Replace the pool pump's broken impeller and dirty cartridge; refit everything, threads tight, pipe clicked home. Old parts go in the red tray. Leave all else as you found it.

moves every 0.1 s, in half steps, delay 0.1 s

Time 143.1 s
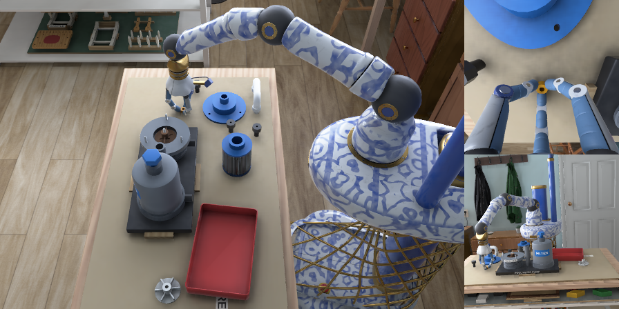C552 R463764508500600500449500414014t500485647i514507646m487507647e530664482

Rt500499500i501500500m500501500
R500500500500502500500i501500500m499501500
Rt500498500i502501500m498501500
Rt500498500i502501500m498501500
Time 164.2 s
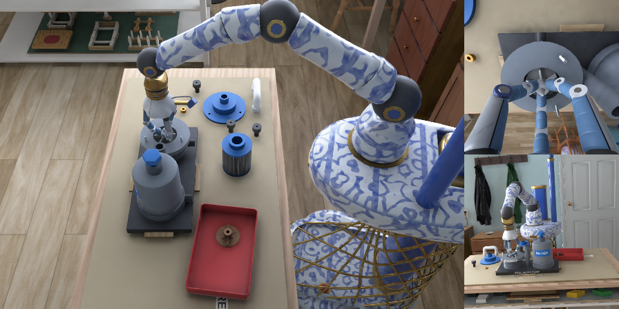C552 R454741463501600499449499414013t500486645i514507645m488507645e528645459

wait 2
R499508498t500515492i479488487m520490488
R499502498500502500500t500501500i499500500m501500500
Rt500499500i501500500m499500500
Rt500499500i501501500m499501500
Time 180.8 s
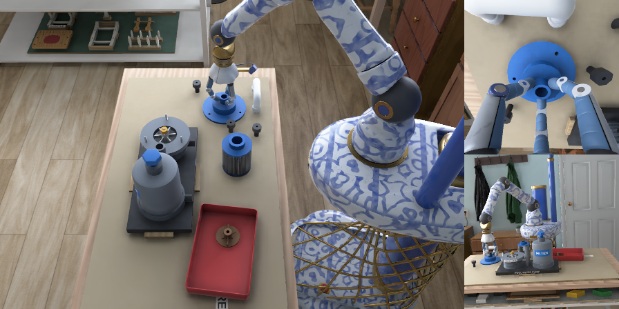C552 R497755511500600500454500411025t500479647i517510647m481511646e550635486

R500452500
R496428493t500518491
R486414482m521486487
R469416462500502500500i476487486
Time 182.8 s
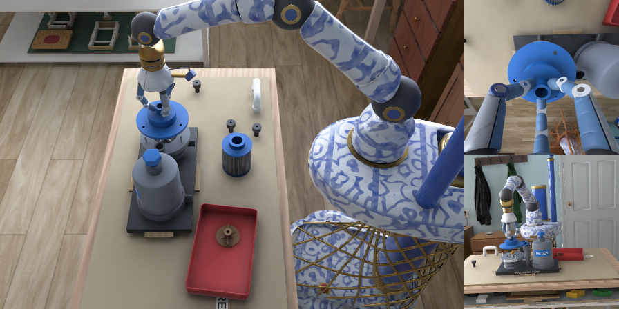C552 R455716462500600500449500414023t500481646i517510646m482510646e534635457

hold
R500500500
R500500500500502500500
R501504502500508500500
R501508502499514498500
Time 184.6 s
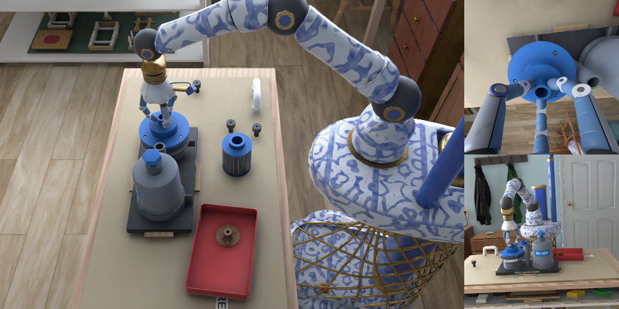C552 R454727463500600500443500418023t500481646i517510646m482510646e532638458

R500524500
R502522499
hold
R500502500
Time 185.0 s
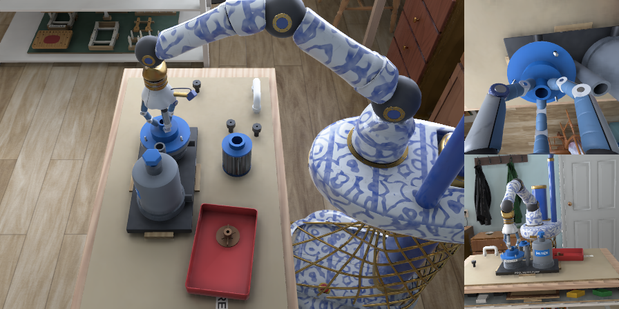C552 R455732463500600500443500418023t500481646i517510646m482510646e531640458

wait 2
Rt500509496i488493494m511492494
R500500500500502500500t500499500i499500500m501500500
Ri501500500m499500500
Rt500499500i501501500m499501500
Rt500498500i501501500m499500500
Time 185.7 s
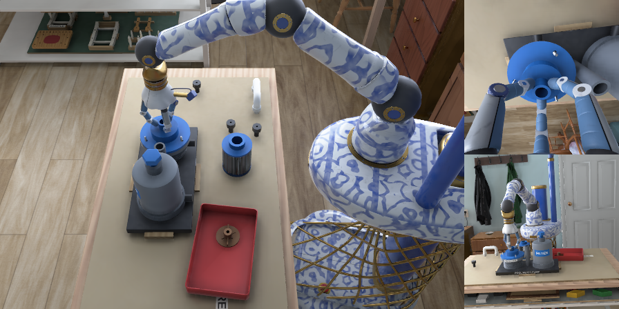C552 R455732463500600500442500419027t500479646i519511646m481511646e531640458

R500498500t500498500i502501500m498501500
R500480500500498500500t500494500i505503500m495503500
R501462502t500495500
R502452508500496500500m497502500
R506452519500492500500
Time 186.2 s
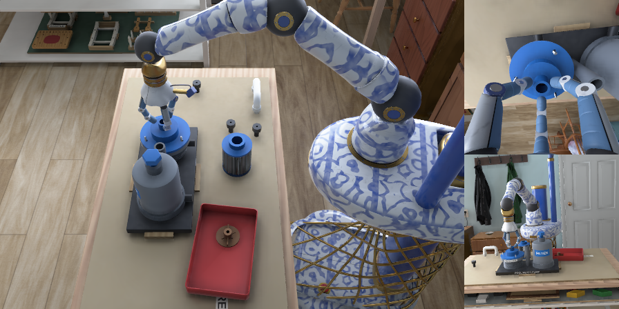C552 R455726463500600500443500418038t500473646i523513646m476514646e532637458

R511466541500484500500
R517488560500476500500
R521506577500470500500
R524518587500466500500
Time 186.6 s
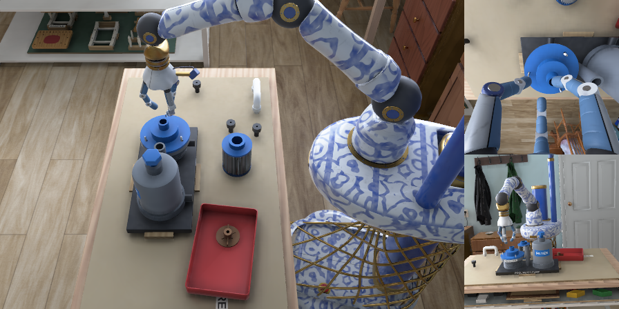C552 R457721471500600500453500412039t500472646i524514647m476514646e535636462

R525530589500464500500
R523536585502464499500
R523538583502464499500
R523540583500466500500
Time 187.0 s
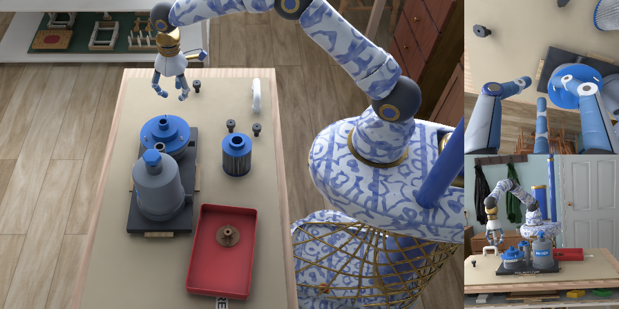C552 R462727490500600500478500402039t500472646i524514647m476514646e537638472

R522540581501466502500
R522540581503464501500
R523540583502464499500
R523540583500466500500
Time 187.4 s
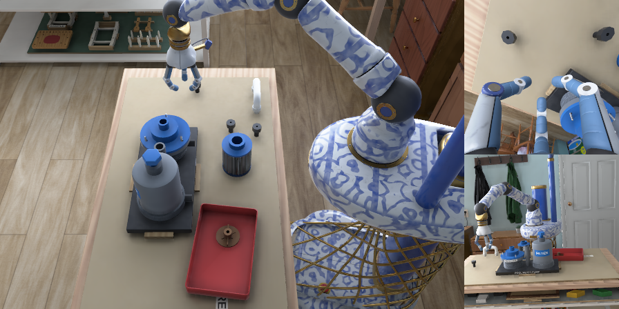C552 R467736508500600500505500400039t500472646i524514647m476514646e539645483

R522540581502466499500
R520536575503468501500
R517528558501474502500
R511520539500484500500
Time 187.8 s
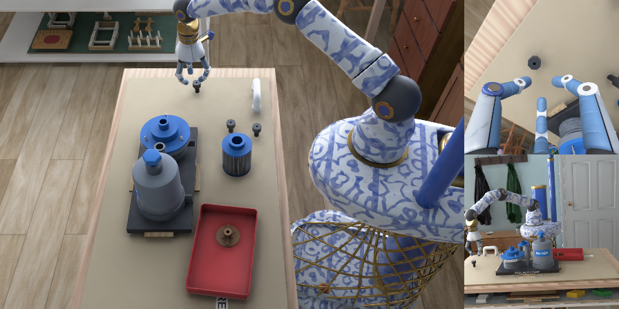C552 R471745526500600500531500405039t500472646i524514647m476514646e541656492

R505510522502492499500
hold
hold
hold
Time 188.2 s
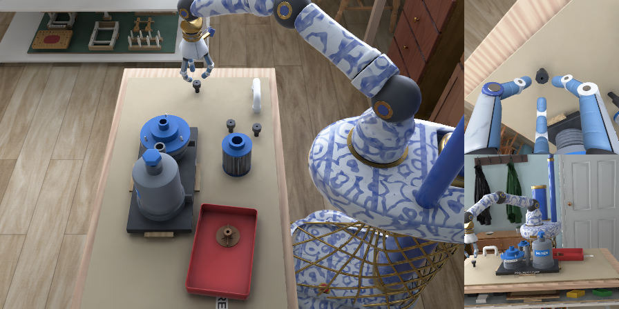C552 R473747532500600500539500408039t500472646i524514647m476514646e541660494

hold
hold
R502520499
R502538499
R503542501
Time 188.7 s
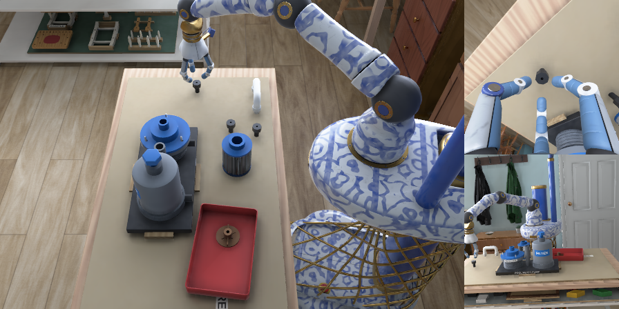C552 R473749532500600500539500408039t500472646i524514647m476514646e541661494

R500536500
R500522500
R500506500
hold
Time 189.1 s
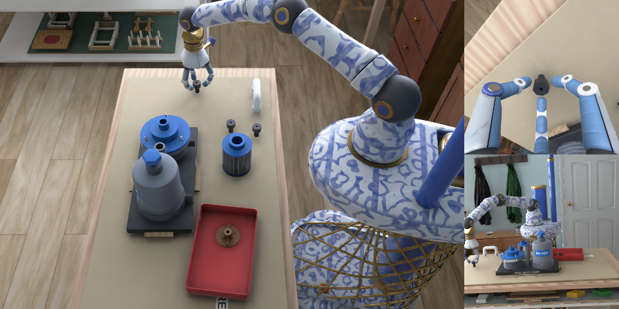C552 R473757532500600500539500408039t500472646i524514647m476514646e540665495

hold
Rt500502500i498499500m502499500
R501500502500502500500t500505500i496497500m504498500
hold
Rt500505500i496497500m504498500
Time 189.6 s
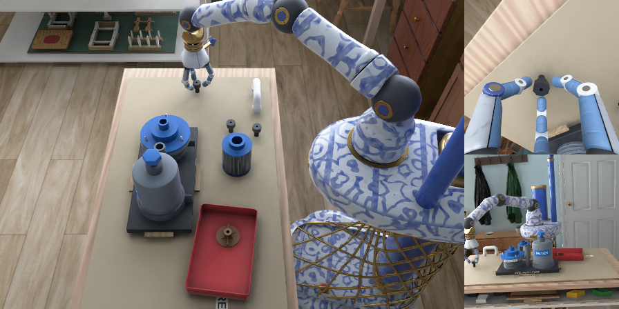C552 R473757532500600500538500407036t500474646i523513647m477513646e540665495

Rt500505500i496498500m504498500
Rt500505500i496498500m503498500
Rt500505500i496498500m504498500
R500496500t500502499i497498499m503498499
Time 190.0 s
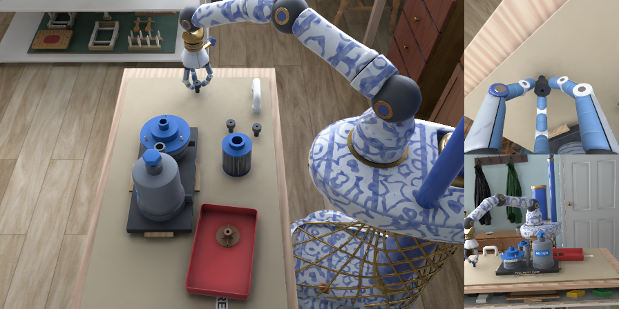C552 R473757532500600500538500407026t500480647i518510647m481511646e540665495

R499478496500498500500t500507496i490494494m510494495
R497458490500494500500t500513494i483490490m516490491
R492448475500484500500t500515493i481489489m518489490
R485448454500472500500t500514493i482490490m518490490
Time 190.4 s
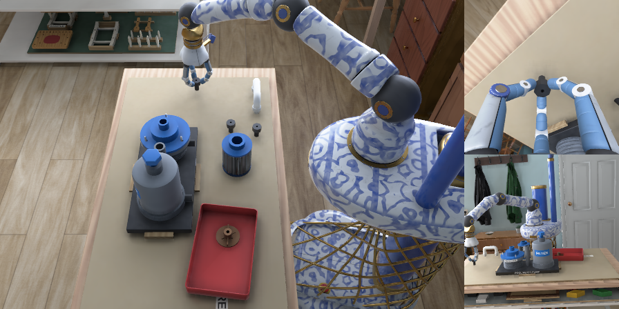C552 R473751530500600501541501409022t500482646i517510646m482510646e541659494

R477450436500460500500
R473450425499452498500
R471450419499448498500
R471448417500448500500
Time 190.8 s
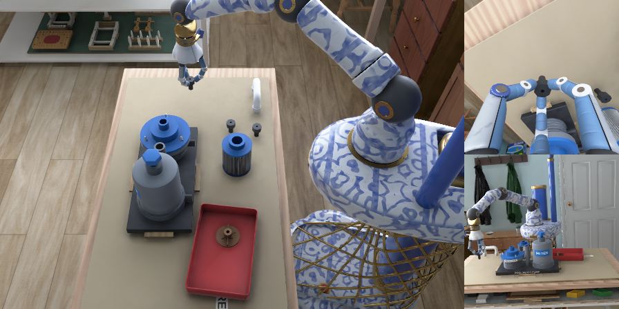C552 R468741518500600501564501423022t500482646i517510646m483510646e540652489

R473448416500448500500
R471448417500448500500
R468450416497448499500
R471452417497448499500t500513494i483489490m518492490
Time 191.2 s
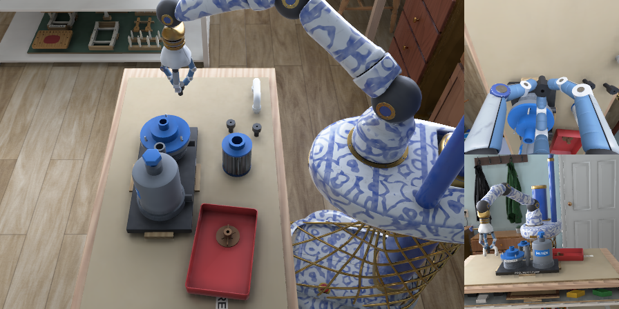C552 R462729499500600501589501455022t500482646i517510646m483510646e539645482

R472462421500452500500e487498481
R476472428500458500500e489520504
R483490449499468498500e491534518
R488504468500478500500e492536520
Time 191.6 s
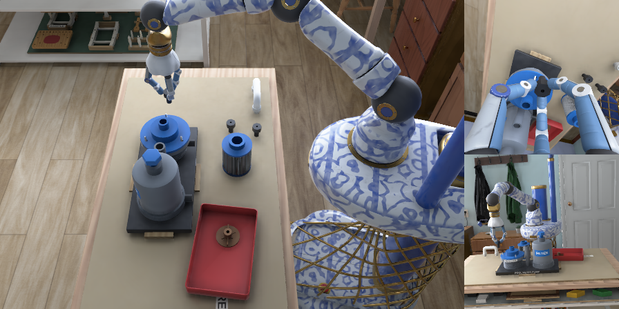C552 R455720480500600501600500494022t500482646i517509646m483510645e536647479

R493506484
R498502494498498501500
hold
hold
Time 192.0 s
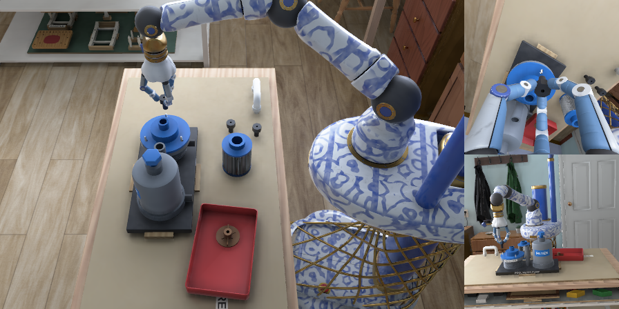C552 R454721477500600500600500501022t500482646i517509646m483510645e535650481

hold
hold
hold
R498514501
R494528502501500497500
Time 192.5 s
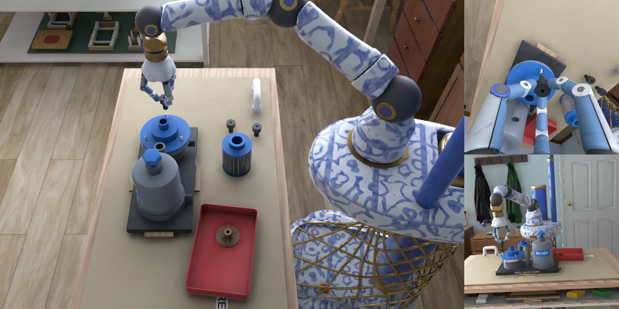C552 R454721477500600500600500500022t500482646i517509646m483510645e535650481

R494532500
R496530499
R501518502
hold
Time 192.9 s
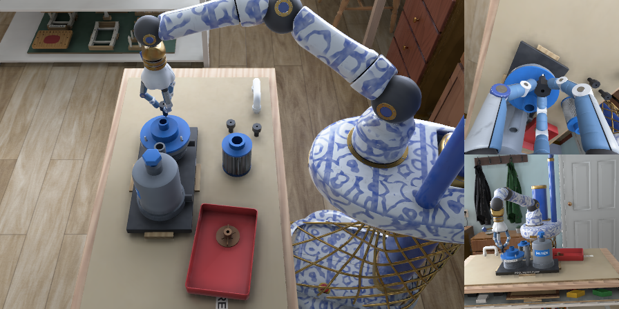C552 R453728477501600501600499500022t500482646i517509646m483510645e533653480

R500500500
hold
R500500500t500514493i481490489
R500504500
R502510499499502503500i480490489m518490490
R502514499
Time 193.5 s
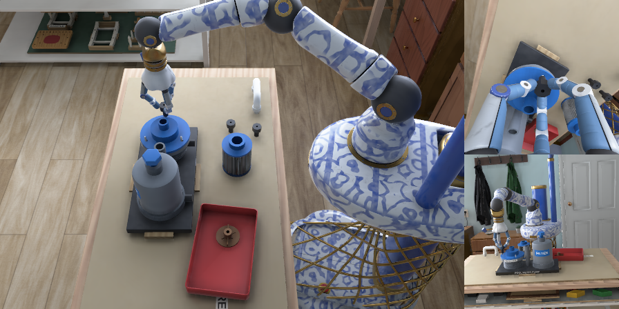C552 R453729477501600501600499500022t500482646i517509646m483510645e533654481

R500514500
hold
R500502500500504500500
R500502500500528500500
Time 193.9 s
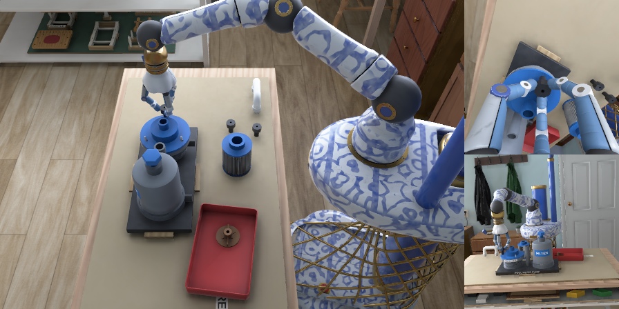C552 R453731477500600500600500499021t500482646i517510646m483510645e533654481

R500502500500558500500
R500502500500584500500e499496496
R500502500500602500500
R500502500500608500500
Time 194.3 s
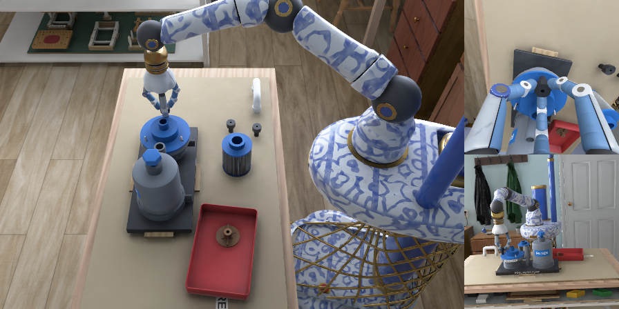C552 R453731477500600500592500461021t500482646i517510646m483510645e533653481

R499502498500612500500
R499502498501612502500
R499502498501612502500
R499502498498610501500
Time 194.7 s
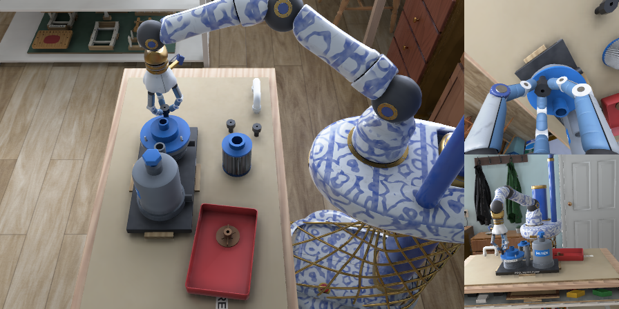C552 R454731478500600501533501406021t500482646i517509646m484510645e533650478

R499502498498610501500e496494489
R499502496500612500500
R497502497500610500500
R497502497498610501500
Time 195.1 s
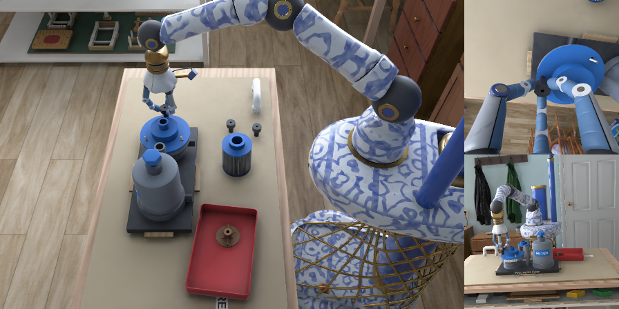C552 R454731477500600500444501417021t500482646i517509646m484509645e532647473

R497502497498612501500m517492491
R497502497500612500500
R495500497501610502500
R495500497501608502500
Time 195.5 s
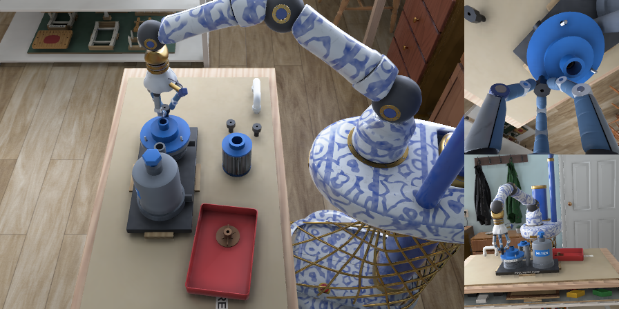C552 R454731477501600500403501477022t500481646i517508646m484509645e532646470

R496502499500610500500e496498487
R496502499498612501500
R496500499499610503500
R496500499501610502500
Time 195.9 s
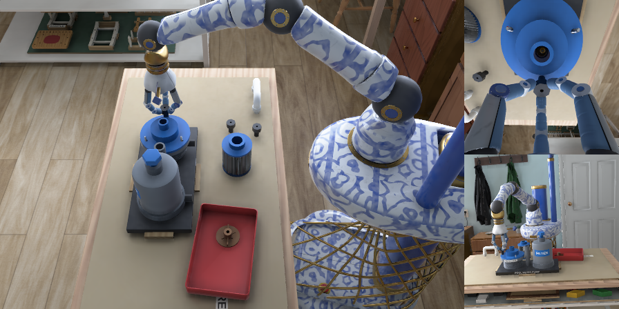C552 R454732477500600500418500557022t500481646i517508646m483509645e531644467

R496500499500610500500
R496500501500612500500
R496500501500610500500
R496500501501610502500
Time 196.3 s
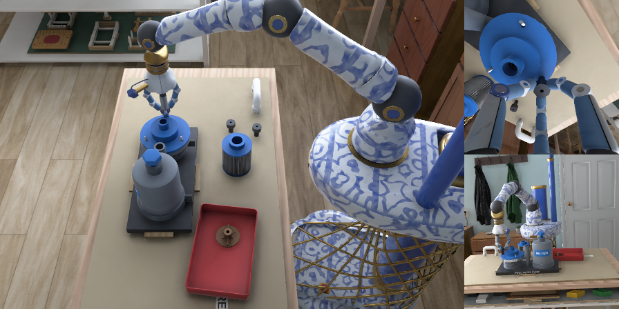C552 R454732477500600500486500599022t500481646i516509646m483509645e530643462

R496500501501610502500
R497500503500612500500t500515492i482490490m520493490
R497500503498612501500
R499500503501610502500e498498486
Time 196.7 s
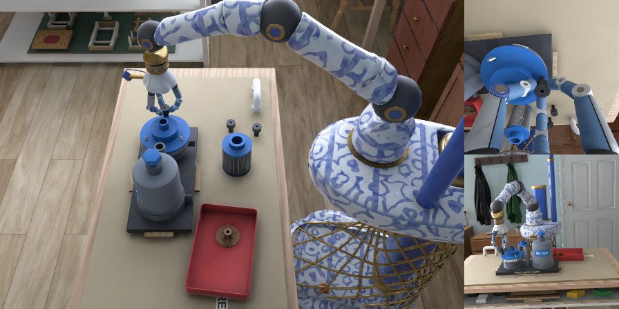C552 R454732477500600500565500576022t500482646i516509646m483510646e528643457

R499500503500610500500
R499500503500608500500
R501502502500604500500e492504469
R503504501500584500500t500514493m519490490e481516443
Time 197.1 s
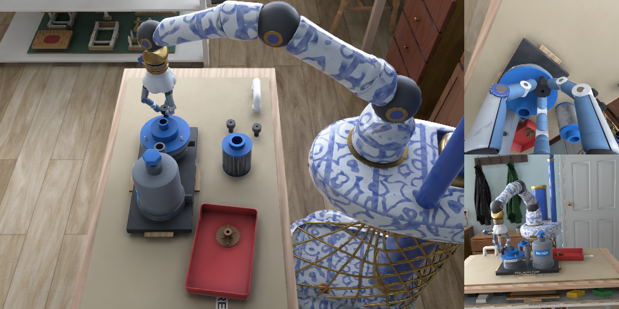C552 R454732477500600500600500494022t500482645i517509646m483511646e527644452

R503504501499558498500e473536418
R503504501500546500500e468554409
R497500499501530502500e476550432
hold
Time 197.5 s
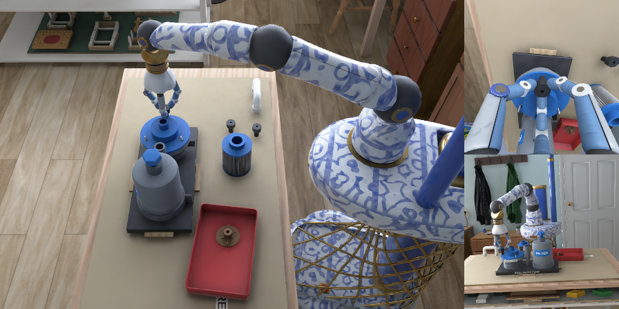C552 R454732478500600500588500452022t500482645i517509646m483510645e522653435

hold
hold
R499500498500498500500t500509496i486494493m512493494
Rt500502499i497498499m503498499
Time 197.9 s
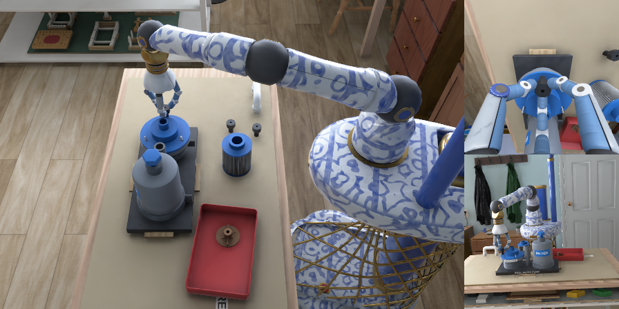C552 R454732478500600500587500450022t500482645i517509646m484511645e521653435

R500500500500498500500t500499500i501500500m499500500
R500498500t500499500i501500500m499501500
R500496500t500498500i501501500m498501500
R500492500500496500500i501501500m498501500
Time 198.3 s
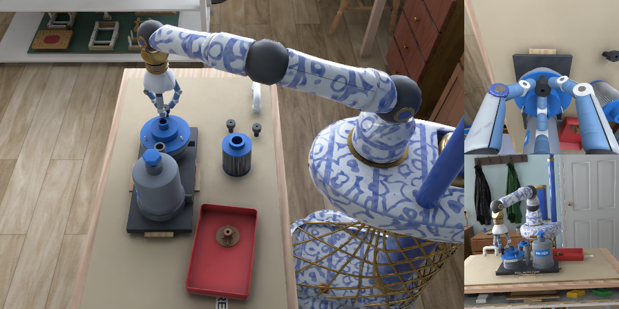C552 R454731478500600500587500451025t500480646i519510646m482511646e521653435

R500494500500472500500t500498500
R500498500500442500500m500501500
R500498500501416502500
R500498500501400502500
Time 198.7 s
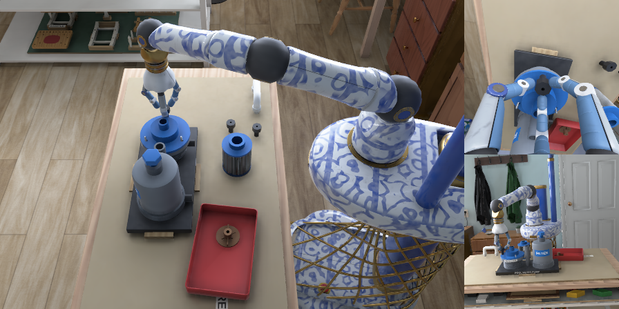C552 R454730478500600500596500472029t500478646i521511647m481512646e522652436

R500498500502394499500
R500500500502390499500m500499500e503494510
R500500500500392500500t500499500i500501500m499499500
R501500502500392500500
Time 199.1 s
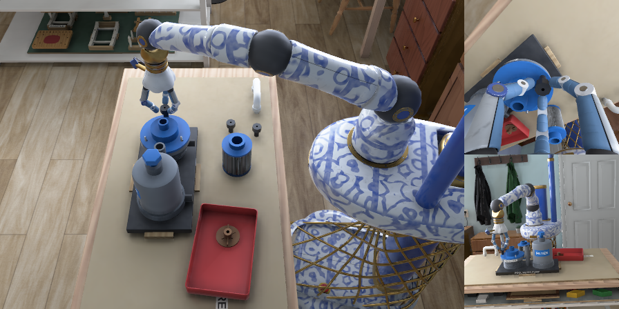C552 R454730477500600501587500550030t500478646i521511647m480512646e523650438

R501500502500392500500
R500500500500390500500
R500498500501392502500
R500498500501392502500
